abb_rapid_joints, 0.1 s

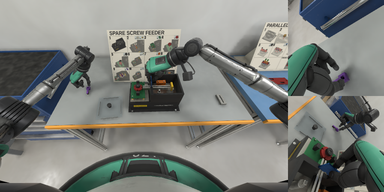R joints 58 46 -60 110 86 -59 -39, 447 -35 1057, 21 12 -97, 3 99 13, 0, tips 15 39 124, 16 53 126, 6 45 64, -10 42 57, -22 41 52. L joints 50 37 -47 75 27 -111 119, 523 361 939, 2 -8 -100, 20 -98 8, 11, tips 15 -28 124, 15 -66 126, 6 -43 74, -10 -40 66, -21 -39 60. Torso joints 364. Base. Head 0 52. Camera 86 0 1413, 59 0 -80, 0 -100 0
T_ROB_R: MoveAbsJ [58.4,46.0,-59.9,109.6,86.3,-58.7,-39.1], vmax, fine, tool0;
T_ROB_R: g_MoveTo 0.0;
T_ROB_R: Set_thumb [14.7,38.5,124.3];
T_ROB_R: Set_index [16.3,53.0,126.0];
T_ROB_R: Set_middle [6.4,44.5,64.5];
T_ROB_R: Set_ring [-9.6,42.4,57.1];
T_ROB_R: Set_little [-21.6,40.7,52.2];
T_ROB_L: MoveAbsJ [49.7,37.4,-47.4,74.6,27.5,-110.5,119.3], vmax, fine, tool0;
T_ROB_L: g_MoveTo 11.3;
T_ROB_L: Set_thumb [14.8,-28.4,124.1];
T_ROB_L: Set_index [15.0,-65.9,125.8];
T_ROB_L: Set_middle [6.1,-43.3,74.1];
T_ROB_L: Set_ring [-9.6,-40.3,65.7];
T_ROB_L: Set_little [-21.5,-39.3,59.6];
Set_torso [364.1];
Set_base [0.0,0.0,0.0];
Set_head [-0.1,52.0];

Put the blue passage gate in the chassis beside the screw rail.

T_ROB_R: MoveAbsJ [57.7,46.8,-59.9,111.1,85.0,-57.3,-39.0], vmax, fine, tool0;
T_ROB_R: Set_thumb [15.8,46.1,122.1];
T_ROB_R: Set_index [17.4,45.3,123.5];
T_ROB_R: Set_middle [6.3,44.7,65.1];
T_ROB_R: Set_ring [-9.7,42.6,57.0];
T_ROB_R: Set_little [-21.3,40.7,52.2];
T_ROB_L: MoveAbsJ [49.7,37.4,-47.4,74.5,27.5,-110.5,119.3], vmax, fine, tool0;
T_ROB_L: g_MoveTo 11.2;
T_ROB_L: Set_thumb [14.9,-27.7,124.2];
T_ROB_L: Set_index [14.8,-65.7,125.7];
T_ROB_L: Set_middle [5.7,-43.6,73.9];
T_ROB_L: Set_ring [-9.6,-40.4,65.2];
T_ROB_L: Set_little [-21.3,-39.3,59.6];
Set_base [0.0,0.1,0.0];
